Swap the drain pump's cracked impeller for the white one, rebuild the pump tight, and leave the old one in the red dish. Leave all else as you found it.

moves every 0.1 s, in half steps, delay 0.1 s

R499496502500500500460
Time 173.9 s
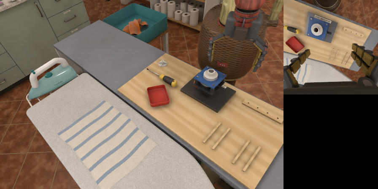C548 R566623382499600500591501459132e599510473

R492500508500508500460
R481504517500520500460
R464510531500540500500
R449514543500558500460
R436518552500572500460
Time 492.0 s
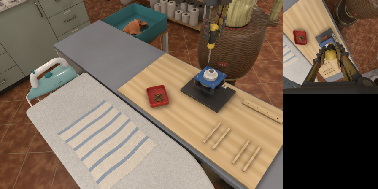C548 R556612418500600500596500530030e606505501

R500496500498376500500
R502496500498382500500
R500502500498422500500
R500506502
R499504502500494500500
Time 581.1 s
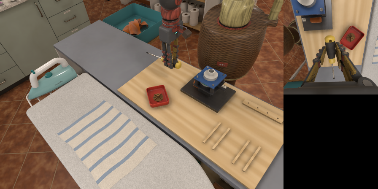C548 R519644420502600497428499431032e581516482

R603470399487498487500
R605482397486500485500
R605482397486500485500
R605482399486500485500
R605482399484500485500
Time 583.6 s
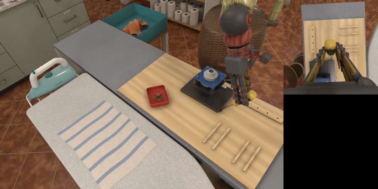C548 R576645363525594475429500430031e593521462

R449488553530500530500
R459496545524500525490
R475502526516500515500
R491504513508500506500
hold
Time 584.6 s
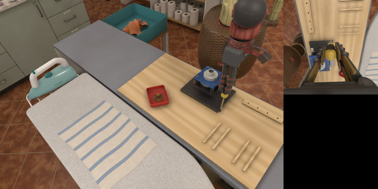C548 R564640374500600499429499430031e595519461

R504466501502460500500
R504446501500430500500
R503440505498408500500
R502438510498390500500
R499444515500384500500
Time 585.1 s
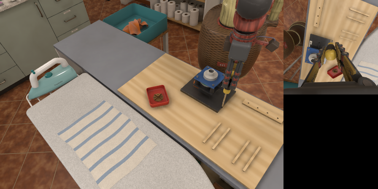C548 R565632374500600500465500406031e596517464

R497448515502380500500
R497450513500378500500
R497446513500378500500
R499448515500380500500
R497446515500380500500
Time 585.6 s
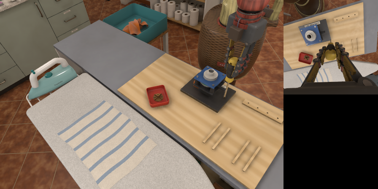C548 R565619377499600500563500422031e598513470

R497446513500378498500
R496444511500378500500
R496448511500378500500
R500456518500378500500
R503464528500380500500
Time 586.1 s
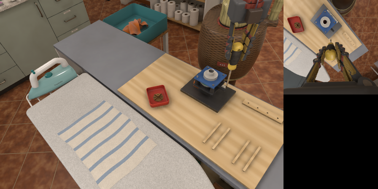C548 R565606379499600500599501515031e600510475

R508476541500380500500
R511488553500378500500
R514496558500378498500
R514498560500380498500
R514500556500380500500
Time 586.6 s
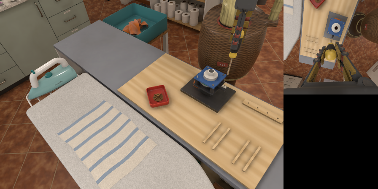C548 R567602389500600500536500593031e603507485

R513506554500380500500
R511520545500384500500
R508532535500394500500
R506532523500418500500
R504522516500444500500
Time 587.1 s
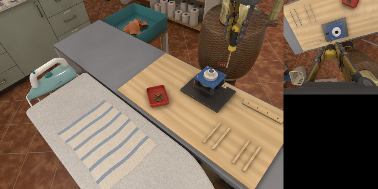C548 R570605400500600500448500585031e606505494

R500508510500472500500
R499500506500490500500
R499496504
hold
hold
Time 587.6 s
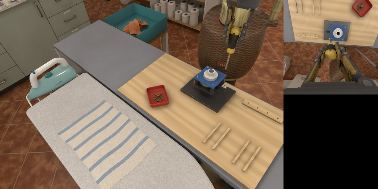C548 R571609403499600500422500563031e607505495

hold
hold
R497496505
R495496505
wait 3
R499504502
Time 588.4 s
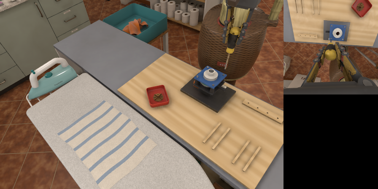C548 R570609403499600500422500563031e606505495

R498512500500500498500
R499516502
R499514502
R499512504
R499510504
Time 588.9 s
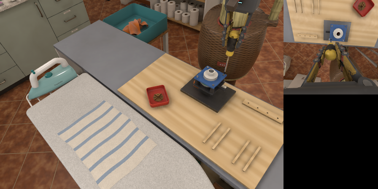C548 R570613402500600500422500563031e606505494

hold
R501504504
hold
hold
R499504504500532498500
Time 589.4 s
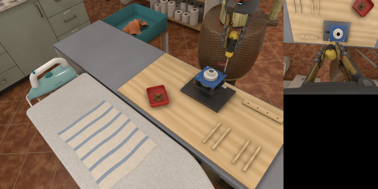C548 R570613402500600500422500563031e606506493

R499504504500564498500
R499504504500582498500
R499502504502584500500
R499502504501584498500
R497502505500586498500
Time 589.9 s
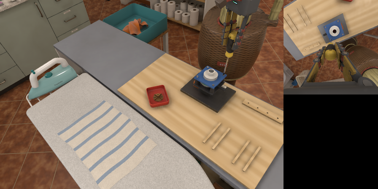C548 R570614403500600500468500595031e606506493

R497502505500586498500
R499502504500586500500
R499502504500584500500
R499502504500582500500
R497502505500566498500
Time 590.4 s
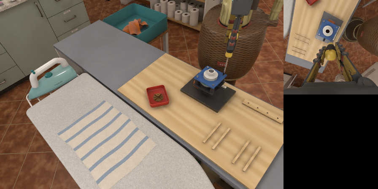C548 R569614403500600500538500593031e606506494

R499502504500546498500
R499496502500482500500
hold
hold
hold
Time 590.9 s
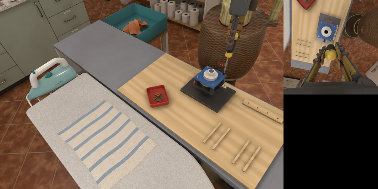C548 R569614403500600500546500589031e606506493

hold
R499500504498506500500
R499502504498514500500
R499502506500540500500
R499502504500566500500
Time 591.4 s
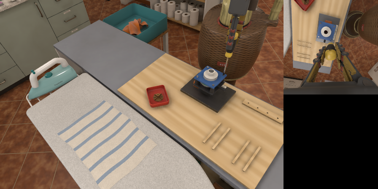C548 R569614403500600500550501587031e606506494

R499502504500582500500
R499502504500586500500
R499502506500588500500
R499502506500584500500
R499502506500556500500
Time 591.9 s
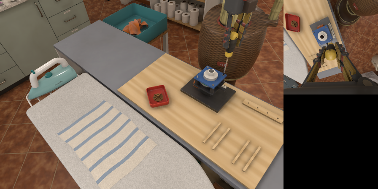C548 R570614404500600500594501535031e606505494

R499502504500528500500
hold
hold
R497500503500492500500
R497496503500482500500
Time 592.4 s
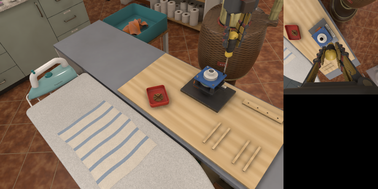C548 R570614404500600499598500520030e606505495

R499492502500482500500
R499484504500486500500
R497470503500468500500
R492458502498440500500
R480456501498424500500
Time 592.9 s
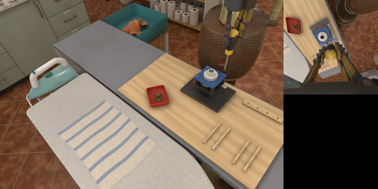C548 R569610404500600500591500541030e606505495

R467460502500420500500
R453468501500420500500
R445478501500420500500
R439488502499420502500
R437494503499420502500
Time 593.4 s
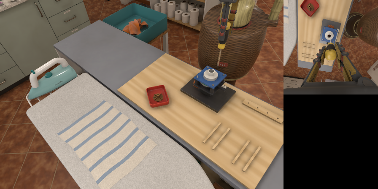C548 R559603403501600500544500590030e604505495

R439498502499420502500
R443504501500420500500
R449510500498420500500
R457516502499420502500
R474520502499420502500
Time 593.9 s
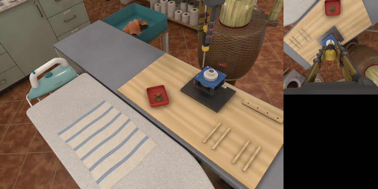C548 R545605403501600500476501597030e599506489

R486520503499424502500
R497512503500450500500
R500504502
hold
hold
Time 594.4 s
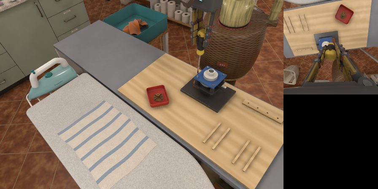C548 R542608403500600500438500578030e597507488

R500496502498500500500
hold
hold
R499506504
R499514504502500500500
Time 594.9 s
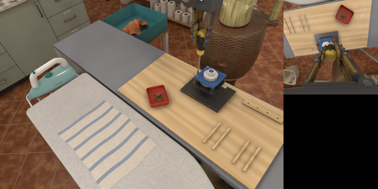C548 R542608403500600499438501578030e597507488

R500516502
R500510502
R500508502
R501508504498508500500
R499506504500548500500
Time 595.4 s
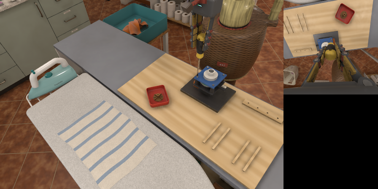C548 R542612403500600500438500578031e596508486

R497502505500594500500
R497502505502620500500
R497502505502626500500
R499502504502626500500
R499502506502626500500
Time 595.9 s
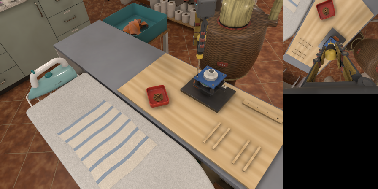C548 R542613403500600500518500598031e596508486

R499502506502626501500
R499500506500620500500
R499500506500580500500
hold
R500500502500506502500
